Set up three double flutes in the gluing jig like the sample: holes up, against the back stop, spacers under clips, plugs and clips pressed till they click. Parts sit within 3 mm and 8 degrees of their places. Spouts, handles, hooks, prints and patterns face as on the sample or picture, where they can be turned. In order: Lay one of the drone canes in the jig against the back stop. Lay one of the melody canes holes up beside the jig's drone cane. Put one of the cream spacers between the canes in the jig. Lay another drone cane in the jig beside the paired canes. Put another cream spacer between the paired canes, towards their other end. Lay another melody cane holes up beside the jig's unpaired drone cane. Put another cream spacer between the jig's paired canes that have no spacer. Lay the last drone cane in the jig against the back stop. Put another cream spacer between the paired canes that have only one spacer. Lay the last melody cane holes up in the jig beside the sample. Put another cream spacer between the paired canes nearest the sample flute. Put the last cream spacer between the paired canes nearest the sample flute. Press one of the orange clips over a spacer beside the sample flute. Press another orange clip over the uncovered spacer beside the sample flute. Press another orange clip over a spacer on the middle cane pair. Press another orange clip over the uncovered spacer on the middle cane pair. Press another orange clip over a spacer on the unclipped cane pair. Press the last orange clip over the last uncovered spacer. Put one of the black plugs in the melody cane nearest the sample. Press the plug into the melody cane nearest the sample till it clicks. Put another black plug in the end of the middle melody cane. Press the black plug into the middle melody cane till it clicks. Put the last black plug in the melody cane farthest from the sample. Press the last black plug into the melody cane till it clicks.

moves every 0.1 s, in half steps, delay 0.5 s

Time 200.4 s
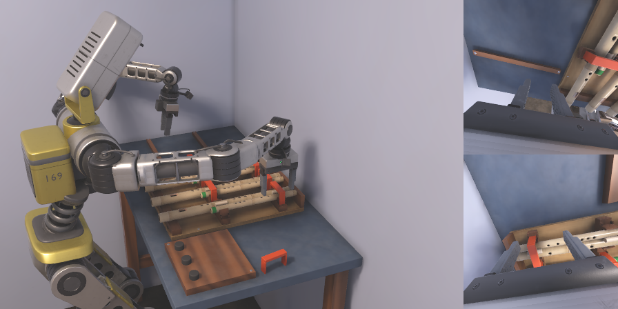C526 R534712621500600501408501461087e492655565 L436704718484598494536500407040e374645733

R488504390500494502500
R488508390500494500500
R488518396500494500500
R489528404500494502500
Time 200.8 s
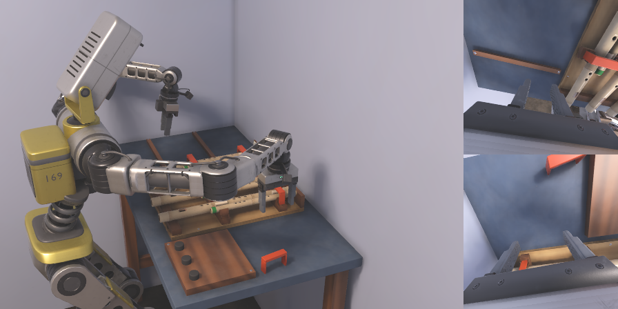C526 R531712600500600501409501458087e489655541 L436704718484598494536500407040e374645733

R492536431498494502500
R496538463
R500530486
R500514496500500500500
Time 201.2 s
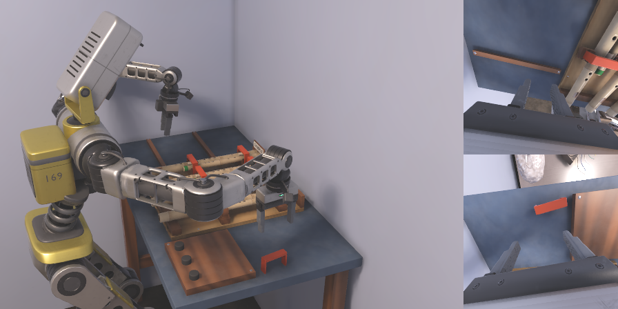C526 R528713573500600501412501453087e481656521 L436704718484598494536500407040e374645733

hold
R500498500
hold
R502506500
